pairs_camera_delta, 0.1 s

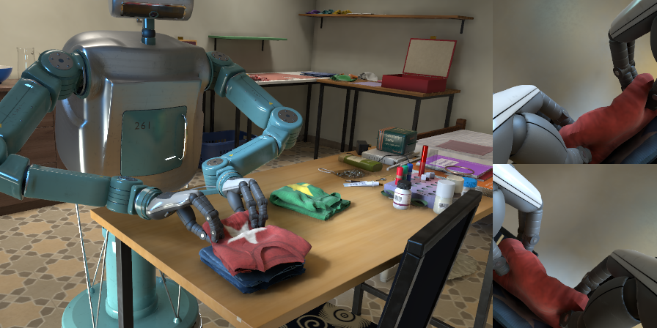R -60 137 879, 66 73 -18, 53 -62 -58, 1, tips 14 40 123, 18 57 125, 4 55 124. L 15 123 940, 30 81 -50, -38 58 72, 2, tips 15 -39 123, 20 -57 125, 4 -56 124. Base. Camera 440, 4 -96 -28

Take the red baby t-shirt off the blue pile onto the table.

R: position x=+0 y=+0 z=+1 grip=-1 thumb thumb_x=+2 thumb_y=+9 thumb_z=-4 index index_x=+2 index_y=-8 index_z=-3 middle middle_x=+0 middle_y=-2 middle_z=-1 | L: position x=+0 y=+0 z=+1 grip=-2 thumb thumb_x=+1 thumb_y=-11 thumb_z=-4 index index_x=+0 index_y=+10 index_z=-4 middle middle_x=+0 middle_y=+2 middle_z=-2 | base forward=+0 left=+0 turn_left=+0.0
